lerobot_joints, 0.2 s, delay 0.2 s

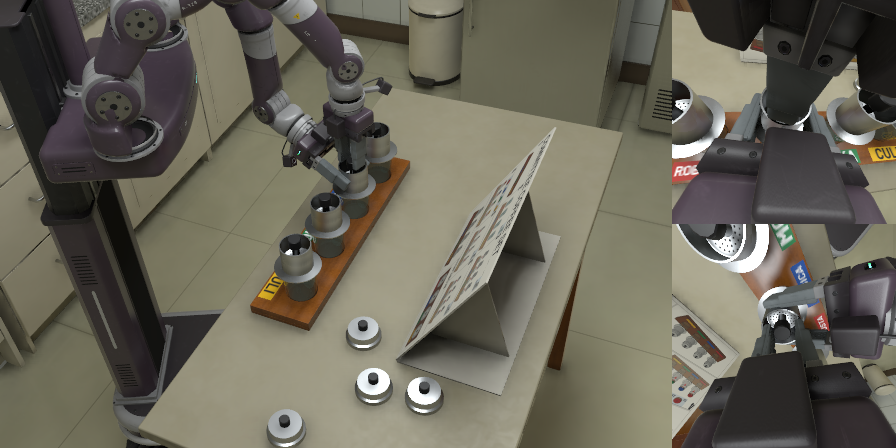R joints -11 30 32 85 0 34 147, 469 -110 159, 0 0 -100, -70 71 0, 31. L joints -36 37 55 83 0 -59 0, 470 -112 120, 72 -53 -45, -59 -81 0, 59. Torso joints 832. Base. Camera 482 -1380 1137, -3 74 -67, 100 -2 -7
{"right_j1.pos": -11.0, "right_j2.pos": 29.7, "right_j3.pos": 31.6, "right_j4.pos": 84.8, "right_j5.pos": -0.1, "right_j6.pos": 33.6, "right_j7.pos": 146.6, "right_grip.pos": 33, "left_j1.pos": -36.4, "left_j2.pos": 37.4, "left_j3.pos": 55.5, "left_j4.pos": 83.0, "left_j5.pos": 0.2, "left_j6.pos": -59.4, "left_j7.pos": -0.3, "left_grip.pos": 63, "t1.pos": 831.6, "forward.pos": 0.0, "left.pos": 0.0, "turn_left.pos": 0.0}

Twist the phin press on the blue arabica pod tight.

{"right_j1.pos": -10.8, "right_j2.pos": 29.8, "right_j3.pos": 31.6, "right_j4.pos": 84.7, "right_j5.pos": 0.2, "right_j6.pos": 33.7, "right_j7.pos": 94.4, "right_grip.pos": 33, "left_j1.pos": -36.4, "left_j2.pos": 37.5, "left_j3.pos": 55.5, "left_j4.pos": 82.9, "left_j5.pos": 0.1, "left_j6.pos": -59.5, "left_j7.pos": -0.3, "left_grip.pos": 55, "t1.pos": 831.6, "forward.pos": 0.1, "left.pos": -0.1, "turn_left.pos": 0.0}
